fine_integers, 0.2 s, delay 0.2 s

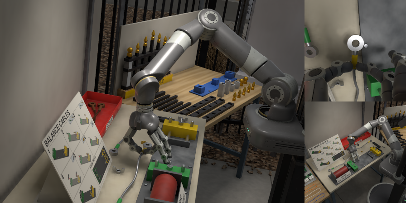R 555 159 891, -10 2 -99, -96 26 10, 5, tips 0 -17 158, 30 95 176, 0 11 160, -30 101 174. Camera 548 1756 1751, 0 -93 -38, -99 -5 13
55498,15867,89140,18641,-24426,-1236,507,0,-1733,15772,3034,9452,17613,0,1104,16014,-3034,10115,17374

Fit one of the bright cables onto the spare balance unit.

55354,14907,89430,18630,-24435,-1265,0,0,-458,15030,3034,9498,17629,0,-976,14645,-3034,9879,17508
